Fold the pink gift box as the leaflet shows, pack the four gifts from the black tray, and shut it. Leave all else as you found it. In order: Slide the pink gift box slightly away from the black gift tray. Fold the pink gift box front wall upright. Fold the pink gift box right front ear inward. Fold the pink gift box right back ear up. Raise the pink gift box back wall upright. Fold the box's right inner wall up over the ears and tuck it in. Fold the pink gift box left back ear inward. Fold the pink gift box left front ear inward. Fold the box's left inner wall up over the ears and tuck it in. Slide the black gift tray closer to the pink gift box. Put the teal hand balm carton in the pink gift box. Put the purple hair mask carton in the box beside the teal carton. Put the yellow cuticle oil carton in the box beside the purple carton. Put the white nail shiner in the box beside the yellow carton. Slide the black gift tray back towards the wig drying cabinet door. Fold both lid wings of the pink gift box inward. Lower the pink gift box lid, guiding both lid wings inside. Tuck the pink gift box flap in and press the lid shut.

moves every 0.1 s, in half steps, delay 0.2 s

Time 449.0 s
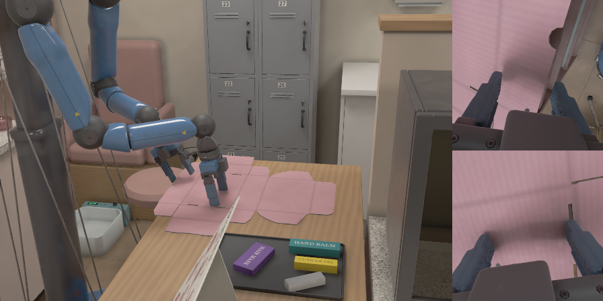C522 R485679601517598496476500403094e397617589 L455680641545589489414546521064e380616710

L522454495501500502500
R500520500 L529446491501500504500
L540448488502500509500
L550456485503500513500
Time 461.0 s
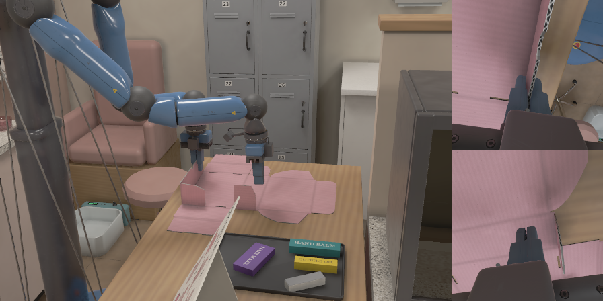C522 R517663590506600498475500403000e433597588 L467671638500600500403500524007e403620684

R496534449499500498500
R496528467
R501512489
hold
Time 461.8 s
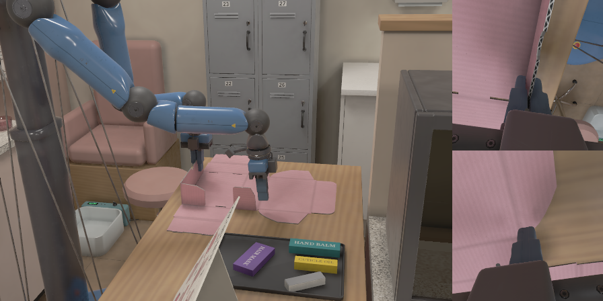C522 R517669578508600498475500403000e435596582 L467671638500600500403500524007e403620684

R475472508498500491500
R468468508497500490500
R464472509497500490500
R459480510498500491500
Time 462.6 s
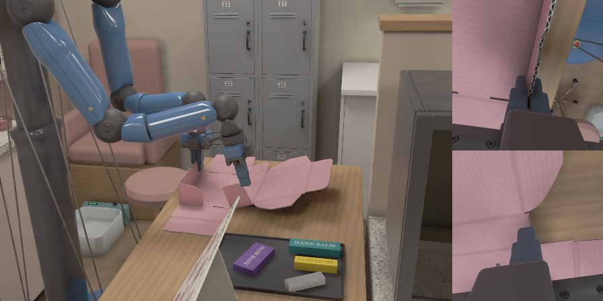C522 R504659582524597494477500403000e413611584 L467671638499600500403499525007e403620684

R450512512496500493500
R451520509496500493500
R454528510499500493500
R456536510499500493500
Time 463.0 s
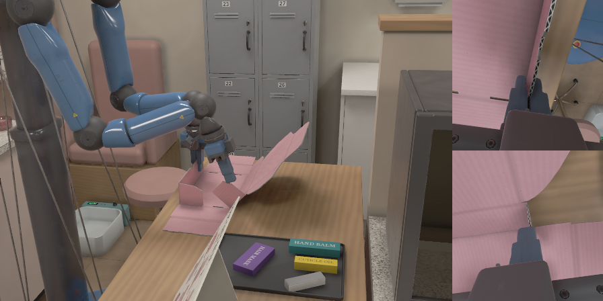C522 R494657585532594492477500403000e399617585 L467671638499600500403500526007e403620684

R462538508498500491500
R478532502
hold
hold
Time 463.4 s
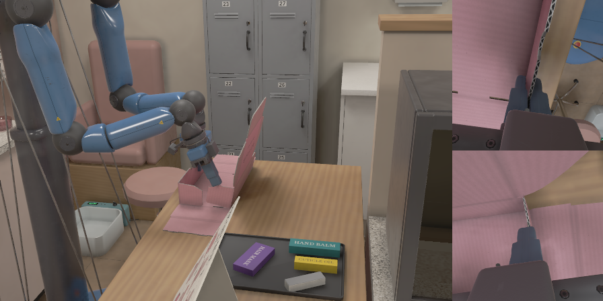C522 R484661587539592491477500403000e384620585 L467671638500600500403500526007e403620684

hold
L503518500501498502510
L503518500501498502509
hold
hold
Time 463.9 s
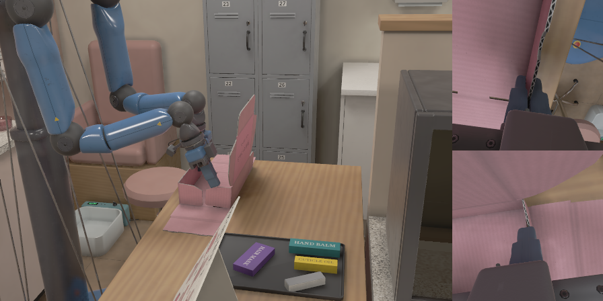C522 R483661587539592491477500403000e383620585 L467671638500600500403500526007e403620684

L504502499500498500504
L503470503493500501500
L500428510483502504500
L504424515481502505500
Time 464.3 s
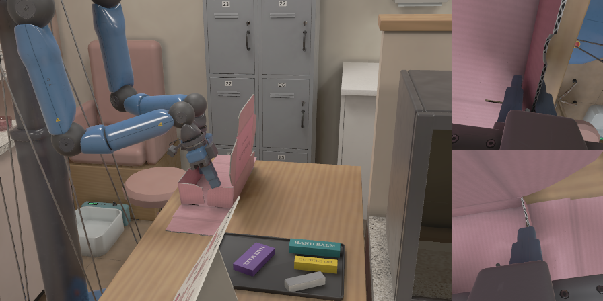C522 R484662587538592491477500403000e383620585 L467674638499600500403499525016e403620685

L511448514485502504500
L538470521485502507500
L568484532482500510500
L584494539482498510500
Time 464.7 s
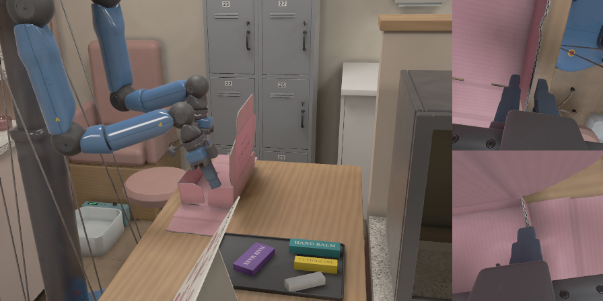C522 R484662587539592491477500403000e383620585 L468660641496599488403500526021e403620686

L587498543482500510500
L587498543482500510500
L587498543482498510500
L588500541482498510500
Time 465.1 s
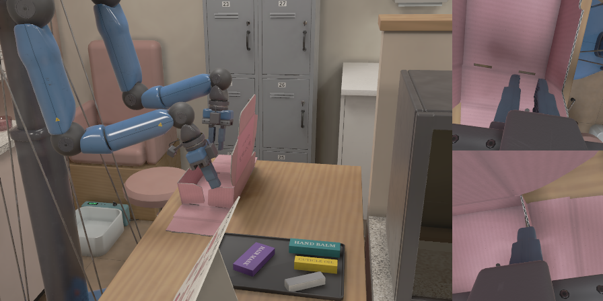C522 R484662587538592491477500403000e383620585 L485657649489596474404496526021e416618684

L587500540481498508500
L586498541481498508500
L586500541482500510500
L562510524488500507500
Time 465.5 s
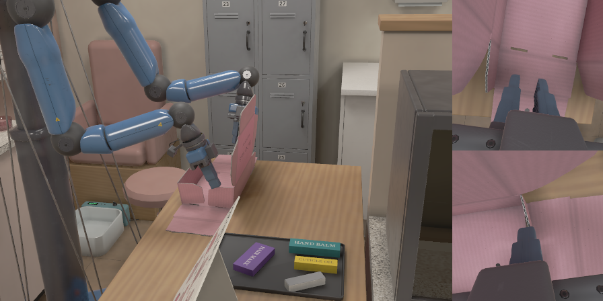C522 R484662587538592491477500403000e383620585 L504657658482590460404492526021e436612687

L524524501
L500524490
L496510493
hold
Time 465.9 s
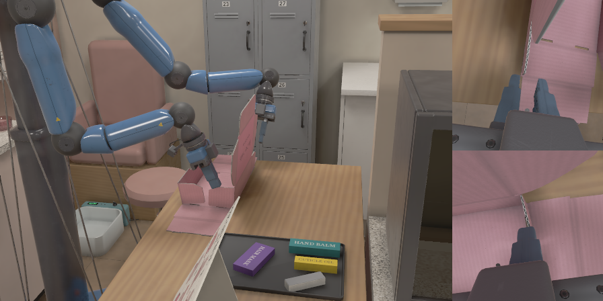C522 R484662587538592491477500403000e383620585 L517659664477584451404490527021e451603690

hold
hold
L500526484499498498500
L497550468499496498500
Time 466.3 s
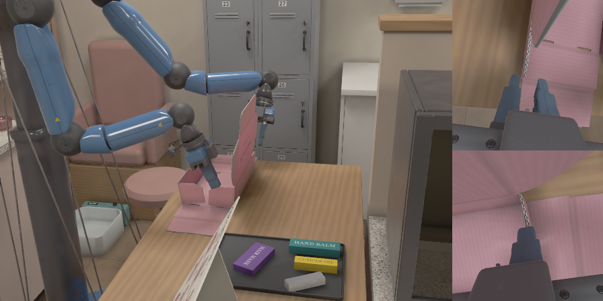C522 R484662587538592491477500403000e383620585 L517660663478585452404490527021e450603690

L491560464
L489558465
L490550472
L493538479
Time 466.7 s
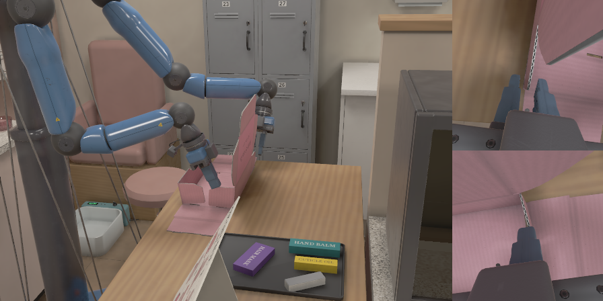C522 R484662587538592491477500403000e383620585 L516669658479584451404491525021e450604688

L495520488
L499506496
hold
L503500500500500500479
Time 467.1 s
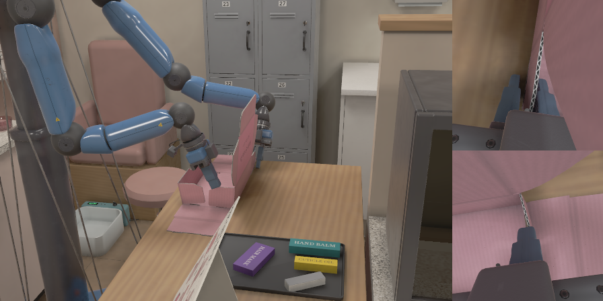C522 R484662587538592491477500403000e383620585 L514677653479584451404491525021e450603686

hold
hold
hold
hold
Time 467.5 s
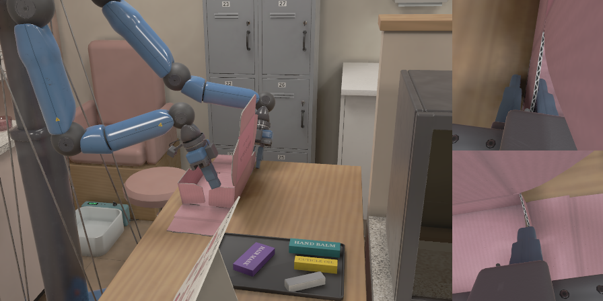C522 R484662587538592491477500403000e383620585 L514677653479584451404491525012e450603686

hold
hold
L499510498
L499516498
L498516501
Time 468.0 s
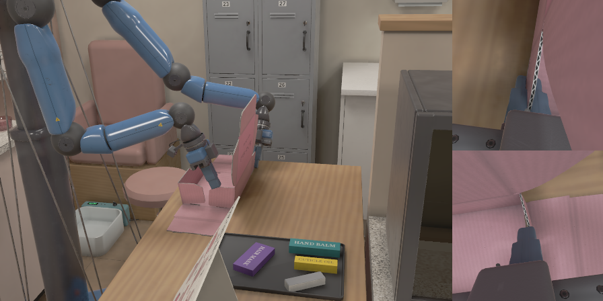C522 R484662587538592491477500403000e383620585 L514677653479584451404491525006e450603686

hold
hold
hold
R499492496
R491482486504500502500
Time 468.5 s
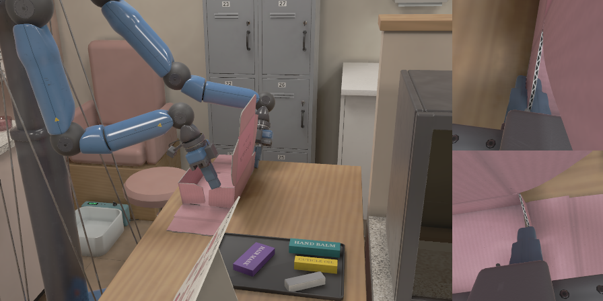C522 R484662586539592491477500403000e383620585 L514677653479584450404491525006e451603686

R484488459517498504500
R477502431529494507500 L497516500
R475508419536492509500
R474510418536492509500
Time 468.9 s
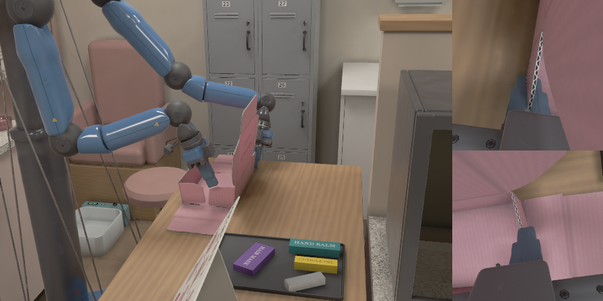C522 R481660582537593496478505403000e381620584 L514678653479584450404490525006e451603686

R474512418535494510500 L500512500496500495500
R475512419533494509500 L501508502492500494500
R475510419533492509500 L501502502486500493500
R475512422533494509500 L501500502486500493500
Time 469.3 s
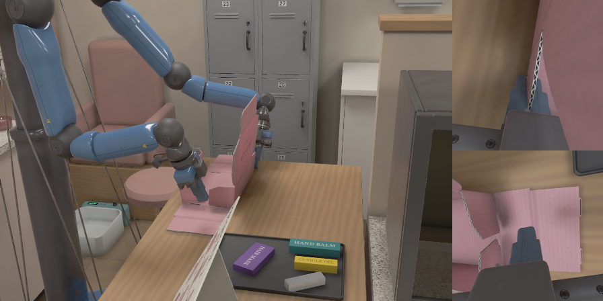C522 R475662564531592524482531407000e384620579 L514678653480584450404492525006e451603686

R480520441526496507500 L503500500491500495500
R486532465517496504500 L503502500
R494554487507498505500
R501570504
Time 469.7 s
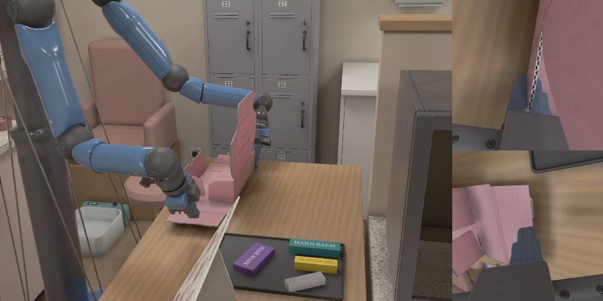C522 R469665548524585548484552416000e392617569 L514677653482581444403497525006e448605688

R508548525
R511514538 L500504500499500498500
R507498528 L500508500502500496500
R502494512499500498510 L499512498505500496500
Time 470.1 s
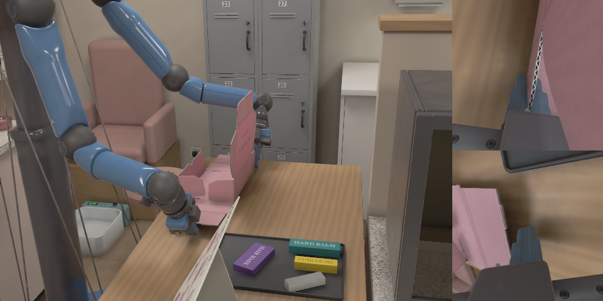C522 R469676548522583551484554418000e394617567 L514677653483581444403497525006e449605688

R506474513495500494507 L497516497507500496500
R511452522490500490523 L497518497507500496500
R513442528486502493500
R514442533488502495540
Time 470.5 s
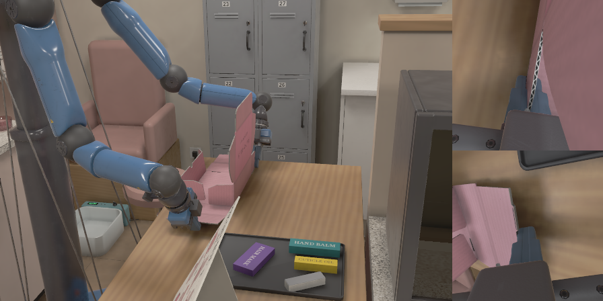C522 R470674552524584549485553416000e391618570 L514677653484584448403497525006e447605687

R515446540493500495540
R514452548497500497540
R516464554500500497532
R518476560
